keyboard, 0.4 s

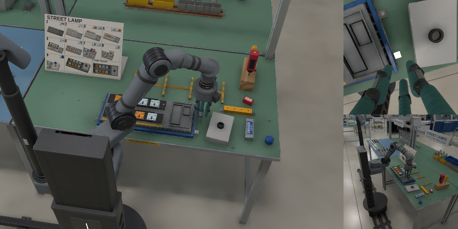R 182 1321 1133, -1 100 -1, 96 1 28, 30. Base. Camera 1453, 3 76 65, 100 -3 0

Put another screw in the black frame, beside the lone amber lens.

> d87 f1 s42 q7
